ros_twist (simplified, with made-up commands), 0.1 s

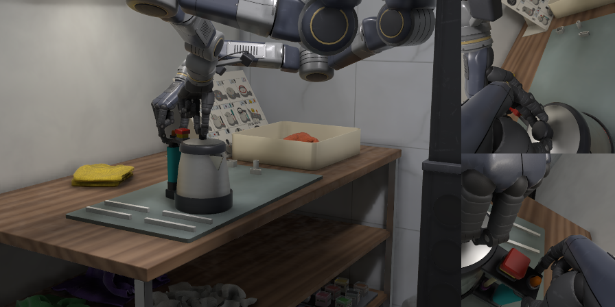R 597 0 166, 0 -1 -100, 28 96 -1, 20, tips 17 22 124, 16 71 125, 6 45 63, -10 43 56, -22 41 51. L 476 36 199, 0 1 -100, -72 70 0, 20, tips 15 -29 124, 25 -64 126, 7 -65 125, -9 -40 60, -21 -40 55. Base. Camera -445 1311 456, 54 -82 -20, -83 -55 -1

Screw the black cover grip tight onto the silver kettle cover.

right_twist: {linear: {x: 0.000, y: 0.000, z: 0.000}, angular: {x: 0.00, y: 0.00, z: 0.00}}
right_gripper: {position: 0.005}
right_thumb: {thumb_x: 0.000, thumb_y: 0.000, thumb_z: 0.000}
right_index: {index_x: 0.000, index_y: 0.000, index_z: 0.000}
right_middle: {middle_x: 0.000, middle_y: 0.000, middle_z: 0.000}
right_ring: {ring_x: 0.000, ring_y: 0.000, ring_z: 0.000}
right_little: {little_x: 0.000, little_y: 0.000, little_z: 0.000}
left_twist: {linear: {x: 0.003, y: 0.002, z: 0.000}, angular: {x: -0.04, y: 0.00, z: -1.04}}
left_gripper: {position: 0.006}
left_thumb: {thumb_x: 0.000, thumb_y: 0.000, thumb_z: 0.000}
left_index: {index_x: 0.000, index_y: 0.000, index_z: 0.000}
left_middle: {middle_x: 0.000, middle_y: 0.000, middle_z: 0.000}
left_ring: {ring_x: 0.000, ring_y: 0.000, ring_z: 0.000}
left_little: {little_x: 0.000, little_y: 0.000, little_z: 0.000}
cmd_vel: {linear: {x: 0.000, y: 0.000}, angular: {z: 0.00}}
